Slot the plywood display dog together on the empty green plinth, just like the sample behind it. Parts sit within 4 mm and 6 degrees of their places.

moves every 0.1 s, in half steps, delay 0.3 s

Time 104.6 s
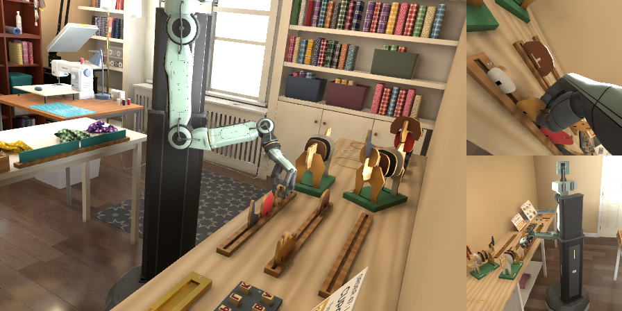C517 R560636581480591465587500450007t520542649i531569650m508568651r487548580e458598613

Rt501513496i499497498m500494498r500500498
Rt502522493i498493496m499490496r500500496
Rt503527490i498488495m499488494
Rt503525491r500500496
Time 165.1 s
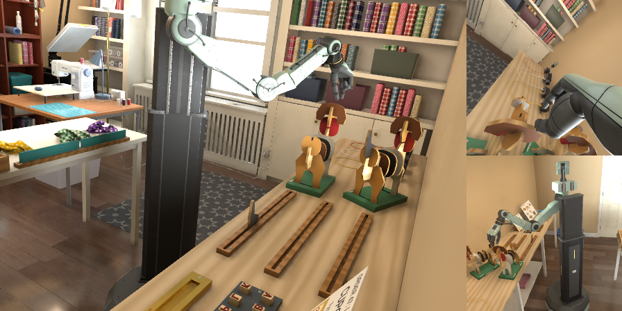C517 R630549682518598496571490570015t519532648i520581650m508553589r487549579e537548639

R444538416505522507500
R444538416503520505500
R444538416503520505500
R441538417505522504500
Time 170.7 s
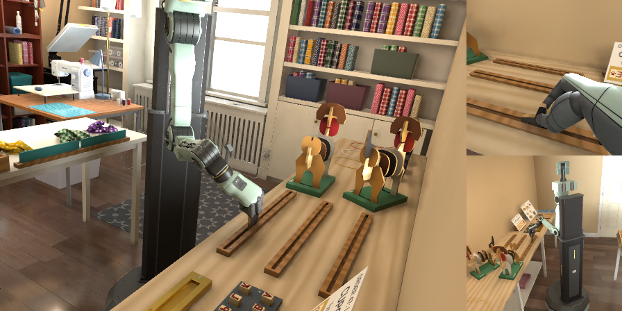C517 R530631529525587543583503445000t520543648i523566650m508553585r487549575e459596598

R536432542497500497500r500501497
R549434554496502499500
R555438559494502498500m500500497r500501497
R557438564495500496500
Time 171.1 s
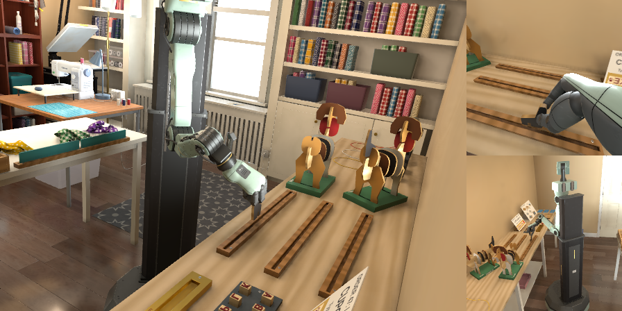C517 R534618534526587542583502444000t519543648i522566650m508553580r487549572e460596599

R555440565495500496500
R554440564495500493500t502514496m500501498r500501498
R554440564493498489500
R553442565493494489500
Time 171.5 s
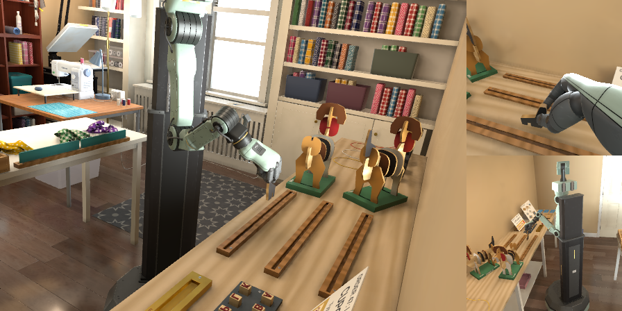C517 R547605548527589537582498443000t519543648i522566650m508553577r487550569e461597603

R551442567492492488500
R551442567490492487500
R551444567493492487500
R549446570494492488500
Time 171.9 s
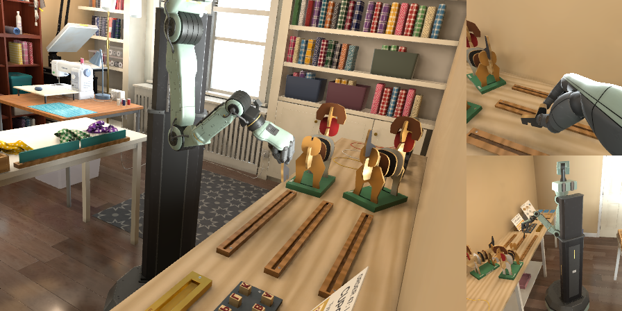C517 R558592563533589532584489447000t519543648i522566650m508554576r487551567e462597605

R549448573496494492500
R548450577501496496500
R547454579504498501500
R546458580508500506500
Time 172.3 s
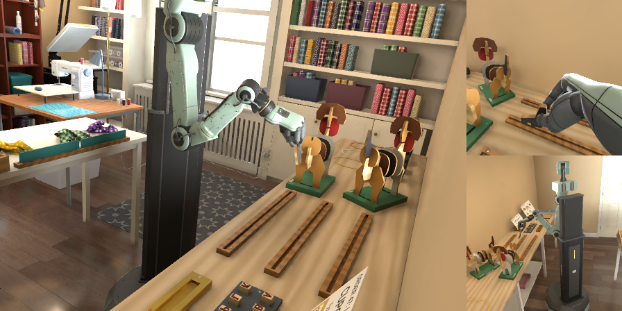C517 R570580578538588529585479452000t519543648i522566650m508554576r487551567e467596605

R544460582511504509500
R545462585514506511500
R545464585514506514500
R541466579514504514500
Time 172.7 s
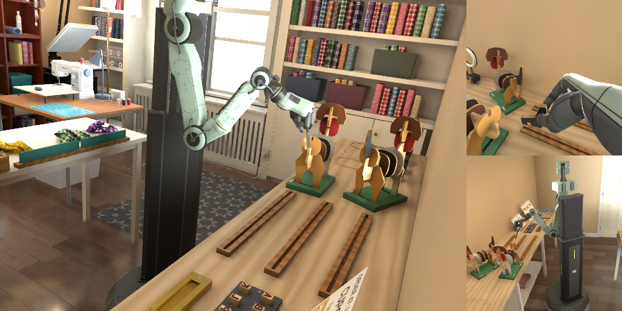C517 R580570596535588533585485450000t519543648i522566650m508554576r487551567e481594604

R538472574514504514500
R527490553510504510500t503515495r500501500
R515506530506502505500
R504508514
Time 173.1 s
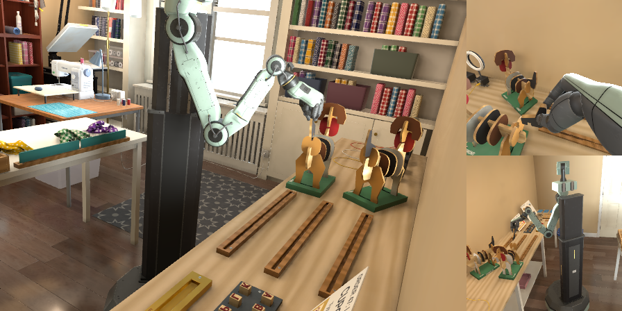C517 R589563615527587541584500446000t519543648i522566650m508554576r487551567e499587609

hold
R498500499500500500500
hold
hold
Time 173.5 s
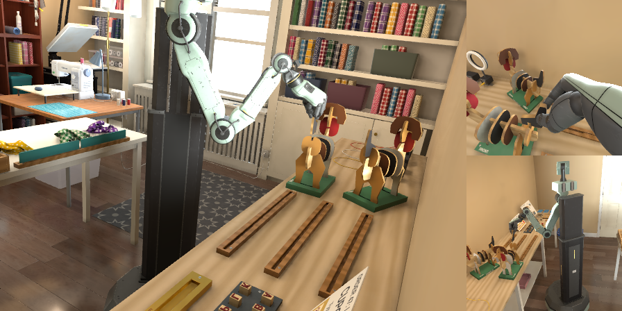C517 R590564619525586543583503445000t519543648i522566650m508554576r487552567e500587610

R500502500500504500500
R499504502502508501500
R499504502502508501500
R499506502500508500500
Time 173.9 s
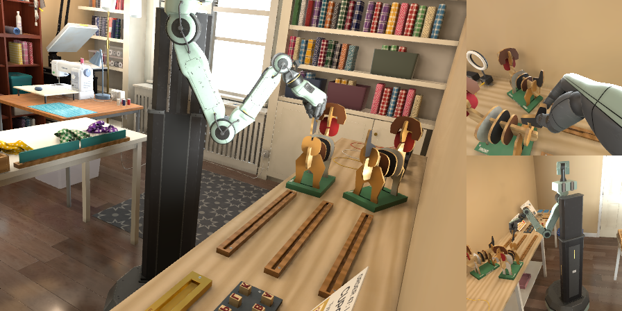C517 R591564619526587543583503444000t519543648i522566650m508554576r487552567e500587610

R502516501
R502526501
R498526499
R497524500
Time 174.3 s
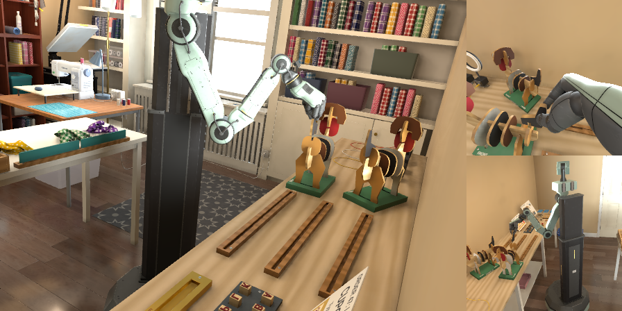C517 R591566619528586542580504440000t519543648i522566650m508554576r487552567e498588612

R500520500
R500520500
R500520500
R500522500
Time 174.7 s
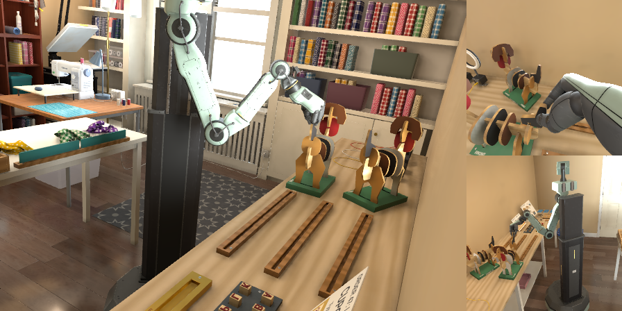C517 R590572619527586542580504440000t519543648i522566650m508554576r487552567e494590612

R498522499
R498520499
R500512500
hold
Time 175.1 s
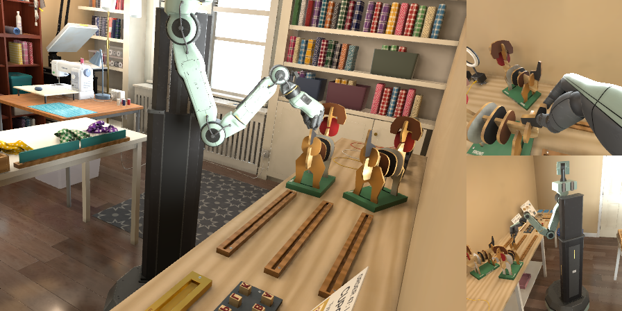C517 R590577619527586542580504440000t519543648i522566650m508554576r487552567e490591612

hold
R500502503502500501500t502511497i502489497
R500500503t501504499i501496499
R500498500t500499500i500500499
R500498500i500500499
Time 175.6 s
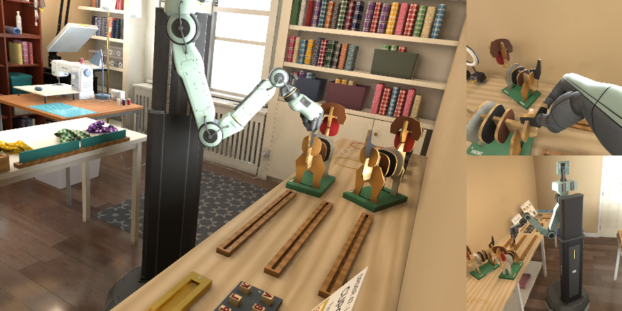C517 R590578619528586542580504440000t520544648i522566650m508554576r487552567e489591612

Rt500499500i500501500
Ri500501500
Rt500497500i499503500
Rt500493500i498509500m500498503r500499503
